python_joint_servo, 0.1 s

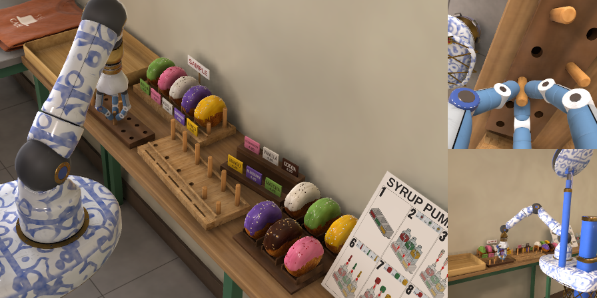R joints -23 44 31 95 -28 49 69, 414 356 54, 0 0 -100, 100 -6 0, 8, tips 0 -12 146, 10 6 146, -10 6 146. Torso joints 509. Base. Camera -319 -1092 1170, 49 62 -61, 80 -60 3
arm.servo_j([-0.407, 0.762, 0.538, 1.650, -0.483, 0.861, 1.204])
arm.gripper.move(0.008)
arm.move_thumb(0.000, -0.012, 0.146)
arm.move_index(0.010, 0.006, 0.146)
arm.move_middle(-0.010, 0.006, 0.146)
torso.move(0.509)
base.move(0.000, 0.000, 0.000)

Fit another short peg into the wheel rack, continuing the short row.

arm.servo_j([-0.390, 0.723, 0.554, 1.648, -0.459, 0.898, 1.183])
arm.gripper.move(0.000)
arm.move_thumb(0.000, -0.007, 0.144)
arm.move_index(0.004, 0.002, 0.142)
arm.move_middle(-0.004, 0.002, 0.142)
